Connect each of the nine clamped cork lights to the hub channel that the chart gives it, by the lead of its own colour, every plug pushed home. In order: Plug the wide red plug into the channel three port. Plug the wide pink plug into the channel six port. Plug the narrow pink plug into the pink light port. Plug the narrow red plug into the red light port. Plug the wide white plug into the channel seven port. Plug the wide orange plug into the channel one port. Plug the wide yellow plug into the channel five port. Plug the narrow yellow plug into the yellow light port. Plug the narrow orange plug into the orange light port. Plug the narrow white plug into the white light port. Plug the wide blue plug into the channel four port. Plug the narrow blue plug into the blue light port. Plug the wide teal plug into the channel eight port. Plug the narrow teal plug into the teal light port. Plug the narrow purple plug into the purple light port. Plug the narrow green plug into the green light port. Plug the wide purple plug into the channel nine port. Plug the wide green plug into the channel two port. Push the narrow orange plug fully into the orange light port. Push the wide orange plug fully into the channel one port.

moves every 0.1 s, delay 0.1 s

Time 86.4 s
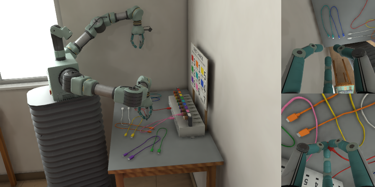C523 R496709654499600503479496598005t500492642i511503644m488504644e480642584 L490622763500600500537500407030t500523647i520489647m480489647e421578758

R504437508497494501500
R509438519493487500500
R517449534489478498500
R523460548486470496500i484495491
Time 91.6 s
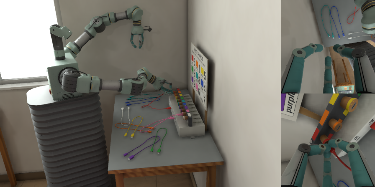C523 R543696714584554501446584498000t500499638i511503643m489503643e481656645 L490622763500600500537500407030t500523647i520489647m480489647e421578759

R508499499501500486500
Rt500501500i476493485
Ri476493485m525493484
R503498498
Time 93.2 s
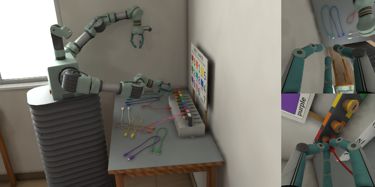C523 R542696714590544501456590498010t500493639i515504644m484505644e480659644 L490622763500600500537500407030t500523647i520489647m480489647e420578759

Rt500493503i503503501m498503501
Rt500489506i503505502m498504503
Rt500488506i503505502m497505503
Rt500491504i502504502
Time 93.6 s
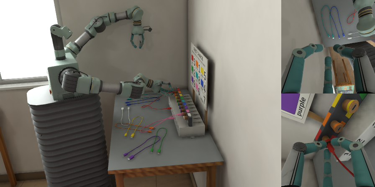C523 R542696714590544501456590498021t500483644i518508645m482509645e480659644 L490622763500600500537500407030t500523647i520489647m480489647e420578759

Rt500495502i502503501
Rt500497501m499502501
Rt500498501
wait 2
R492488498500500502500
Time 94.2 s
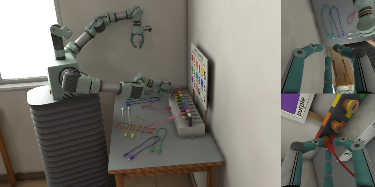C523 R542696714590544501456590498029t500478647i520511646m481511647e480659644 L490622763500600500537500407030t500523647i520489647m480489647e420578759

R485478496500501505500e505490497
R478468490501504514500e508482494
R474466483501507524500t500496500i503502500m496502500e508479494
R473468475501510532500t500487500i511506500m489506500e508476494
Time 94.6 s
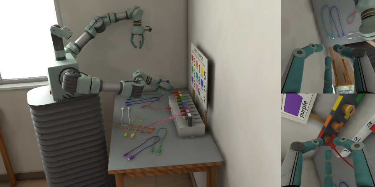C523 R536688711582557498443582501032t500476647i521512646m479512647e482655642 L490622763500600500537500407030t500523647i520489647m480489647e421578758

R473473469502512536500t500480500i518510500m482510500
R473479464503515536500t500475500i522513500m477513500
R472483460505517535500t500473500i524514500m476514500
R469486453506519533500t500474500i524514500m476514500
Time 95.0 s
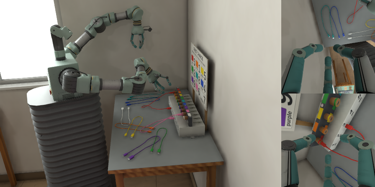C523 R528683701558581491420559513082t500450647i542524647m458524647e485648638 L490622763500600500537500407030t500523647i520489647m480489647e421578758

R466488446507522531500
R462491438509525529500m491505499
R460495431510528527500
R458500427511530525500
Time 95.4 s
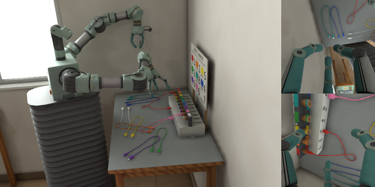C523 R517681684528595489412530538118t500433647i558534647m442533647e488638622 L490622763500600500537500407030t500523647i520489647m480489647e420578758

R457504425512530523500
R457511424515530523500
R458517425518530524500
R459529430522528525500
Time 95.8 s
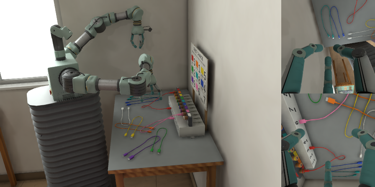C523 R503684661502600500425501567119t500433647i559534647m442533647e484637594 L490622763500600500537500407030t500523647i520489647m480489647e421578758

R462539438524525524500
R470547459519518517500e459543435
R480549480511510510500e472539466
R488543497
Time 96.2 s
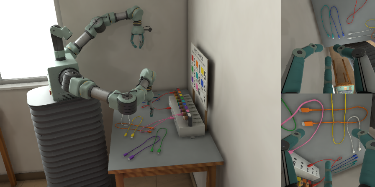C523 R492697646484596523445472578119t500433647i559534647m442533647e471650570 L490622762500600500537500407030t500523647i520489647m480489647e421578758

R493533504
R496520504
hold
hold
